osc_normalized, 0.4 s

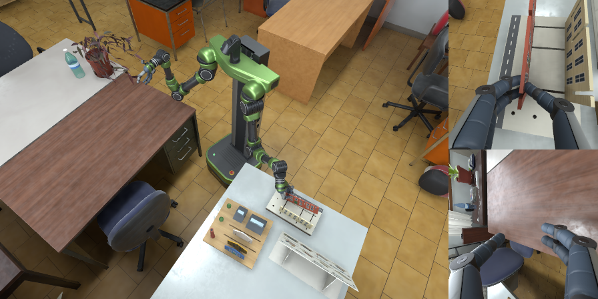R 483 -469 1157, 70 -9 -71, -69 -32 -65, 59, tips 0 -39 145, 12 38 146, -12 38 146. L 191 729 839, -28 50 -82, 94 32 -12, 0, tips 0 8 144, 12 -8 146, -12 -7 146. Base. Camera 926 970 2386, -35 -42 -84, -76 65 -1

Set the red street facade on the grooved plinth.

[0.000, 0.000, 0.000, 0.000, 0.000, 0.000, 0.05, 0.000, 0.000, 0.000, 0.000, 0.000, 0.000, 0.000, 0.000, 0.000, -0.004, 0.032, -0.018, -0.138, -0.033, 0.001, 1.00, 0.000, 0.000, 0.000, 0.000, 0.000, 0.000, 0.000, 0.000, 0.000, 0.000, 0.000, 0.000]
